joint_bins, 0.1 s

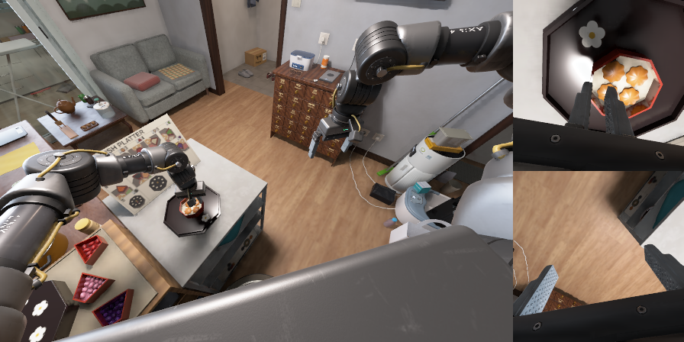R joints 121 49 -119 120 -76 15 158, 454 -345 363, 0 0 -100, 0 100 0, 110. L joints 76 15 -110 75 -64 -7 145, 542 153 77, 1 1 -100, 9 100 1, 17. Torso joints 821. Base. Head -14 52. Camera 124 -19 770, 59 -14 -79, -24 -97 0

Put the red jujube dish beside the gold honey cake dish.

128 128 128 128 128 128 127 255 135 140 124 145 127 128 104 40 128 128 128 128 128 128
